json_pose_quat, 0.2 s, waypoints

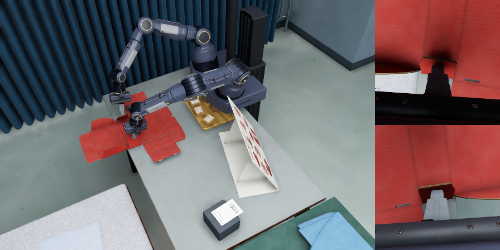R 640 -68 845, 17 25 -95, 99 -4 17, 0. L 637 131 842, 17 -24 -95, -99 -5 -16, 0. Base. Camera 827 1351 2132, -26 -64 -72, -90 43 -6
{"right": {"position": [0.640, -0.068, 0.845], "rotation": [0.031, -0.704, -0.694, -0.151], "gripper": 0.000}, "left": {"position": [0.637, 0.131, 0.842], "rotation": [0.029, 0.711, -0.687, 0.148], "gripper": 0.000}, "base": [0.000, 0.000, 0.000]}

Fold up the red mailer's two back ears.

{"right": {"position": [0.641, -0.048, 0.818], "rotation": [0.021, -0.705, -0.695, -0.144]}, "left": {"position": [0.640, 0.109, 0.817], "rotation": [0.017, 0.711, -0.688, 0.144]}}
